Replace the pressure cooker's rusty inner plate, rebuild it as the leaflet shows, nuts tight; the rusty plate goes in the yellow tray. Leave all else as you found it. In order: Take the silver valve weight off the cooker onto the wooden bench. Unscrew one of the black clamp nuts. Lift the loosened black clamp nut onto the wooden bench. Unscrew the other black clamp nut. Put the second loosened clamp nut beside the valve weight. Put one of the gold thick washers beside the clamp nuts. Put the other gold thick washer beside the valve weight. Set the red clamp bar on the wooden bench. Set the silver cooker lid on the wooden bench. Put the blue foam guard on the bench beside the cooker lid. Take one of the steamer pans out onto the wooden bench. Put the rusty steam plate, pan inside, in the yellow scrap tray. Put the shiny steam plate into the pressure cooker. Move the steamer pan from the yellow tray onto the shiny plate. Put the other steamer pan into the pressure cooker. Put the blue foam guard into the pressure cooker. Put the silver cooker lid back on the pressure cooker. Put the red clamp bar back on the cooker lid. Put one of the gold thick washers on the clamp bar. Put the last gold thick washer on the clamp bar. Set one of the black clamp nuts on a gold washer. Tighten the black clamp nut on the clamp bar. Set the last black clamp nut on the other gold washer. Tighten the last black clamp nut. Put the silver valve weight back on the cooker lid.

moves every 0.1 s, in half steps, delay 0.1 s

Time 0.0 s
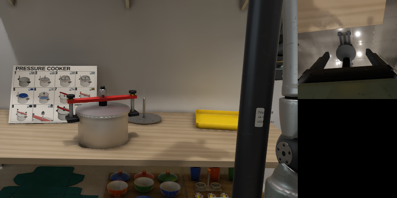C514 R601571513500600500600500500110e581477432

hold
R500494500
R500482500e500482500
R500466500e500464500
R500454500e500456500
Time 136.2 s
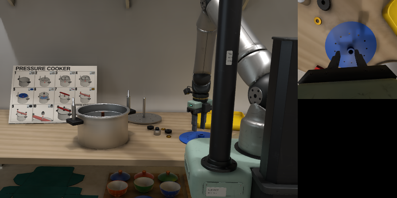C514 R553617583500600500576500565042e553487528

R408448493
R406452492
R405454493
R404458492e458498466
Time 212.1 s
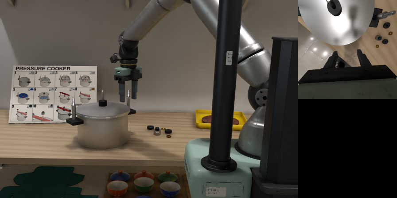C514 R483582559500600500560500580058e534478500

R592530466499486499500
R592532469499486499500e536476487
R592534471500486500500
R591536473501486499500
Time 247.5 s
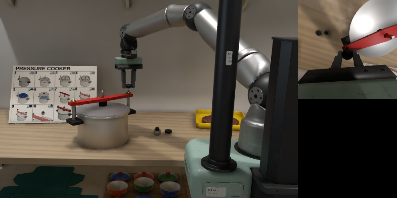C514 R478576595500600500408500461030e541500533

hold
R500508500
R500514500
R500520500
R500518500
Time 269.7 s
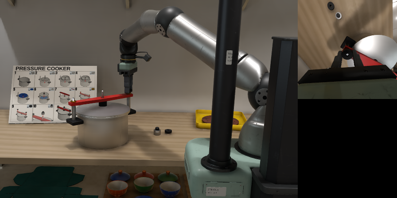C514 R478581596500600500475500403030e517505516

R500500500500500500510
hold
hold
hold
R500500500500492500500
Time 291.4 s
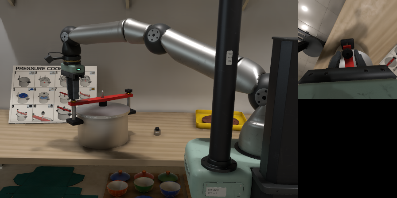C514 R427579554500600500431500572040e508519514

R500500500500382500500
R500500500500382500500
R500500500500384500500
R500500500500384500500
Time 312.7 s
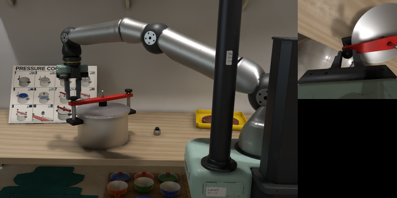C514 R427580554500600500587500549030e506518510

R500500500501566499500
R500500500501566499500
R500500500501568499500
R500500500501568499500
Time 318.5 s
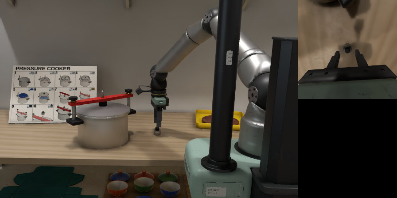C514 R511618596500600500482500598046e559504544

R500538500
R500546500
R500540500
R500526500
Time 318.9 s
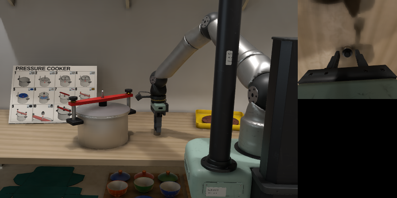C514 R511626596500600500483500598046e558508545

R500510500
hold
R501500501501500501476
hold
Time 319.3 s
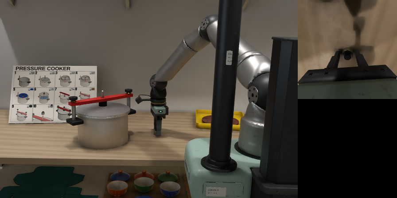C514 R511628596500600500482500598046e557510546

hold
hold
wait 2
R499474499
R498444496500502500500
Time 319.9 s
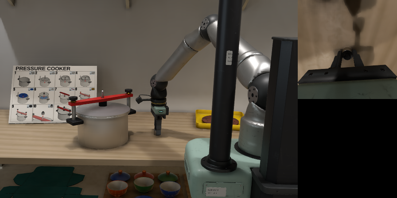C514 R511628596500600500483500598031e558510546

R493420490500510500500
R484412482499518499500
R472410471499524499500
R463414463500526500500
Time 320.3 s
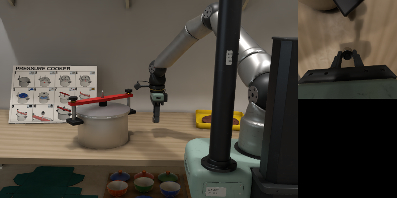C514 R508610593500600500492500600031e559500541

R456422459500526500500
R449426458500528500500
R443428458500530500500
R438430461500530500500
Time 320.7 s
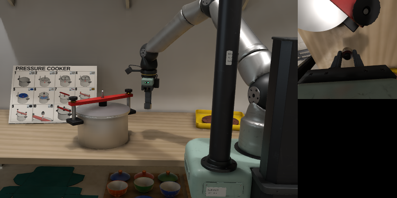C514 R498593584500600501514499599031e555489531

R434436465499530499500
R428440468500532500500
R424442473499534501500
R420446477499534501500
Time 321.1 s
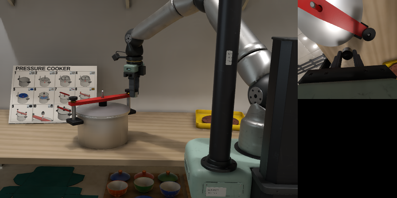C514 R483579577500600501537499593031e548485523

R415454486500536500500
R411460490500536500500
R409474497500538500500
R417492504500540500500
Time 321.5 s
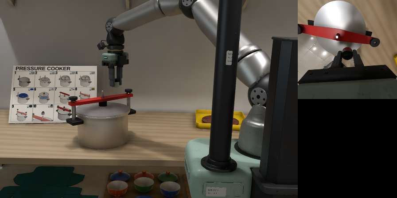C514 R464569574500600500561500579031e536490520

R441512505501532501500
R466524504501522501500
R489518503501512501500
hold
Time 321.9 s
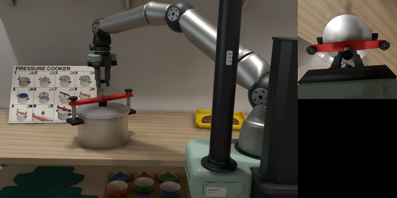C514 R453572574500600500577500564031e525501521

hold
R500498500
hold
R501506499
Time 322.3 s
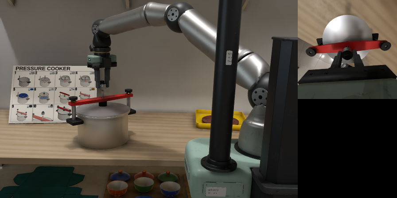C514 R453572575500600500577500563031e525501521

R501514499
R501518501
R501518501499500499500
R500518500
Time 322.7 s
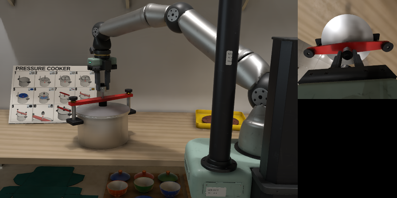C514 R453575575500600500577500563031e525502521

R500518500
R501510499
hold
hold
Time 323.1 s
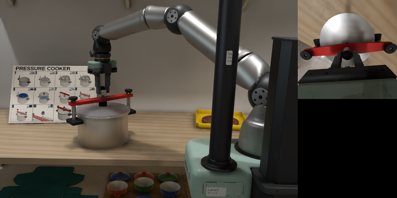C514 R453578574500600500577500563031e525503522

R500502500500500500517
hold
hold
hold
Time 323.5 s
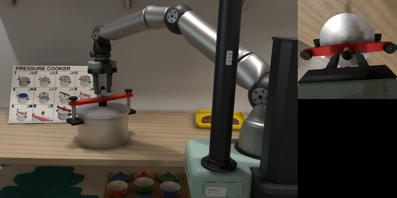C514 R453578574500600500577500563048e525503522

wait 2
R500478500
R499454501
R497432500
R497424500
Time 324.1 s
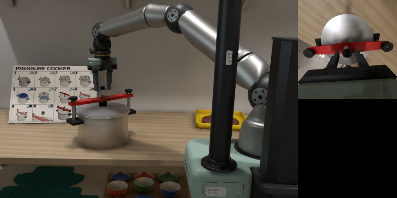C514 R453573575500600500577500563048e525502521

R499418501
R500420500
R500434500
R500454500
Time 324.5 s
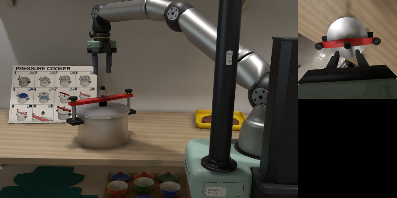C514 R453556575500600500577500563048e525501520

R500478500
R500494500
hold
hold
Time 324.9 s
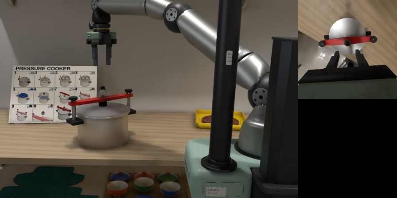C514 R453549575500600500577500564048e524502520

hold
R500500500
hold
hold
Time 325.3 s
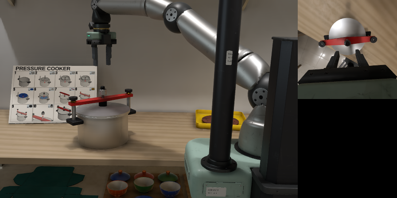C514 R453549575500600500577500563048e523502520

hold
hold
hold
hold
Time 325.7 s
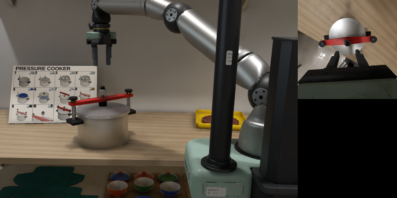C514 R453549575500600500577500563048e523502520

done
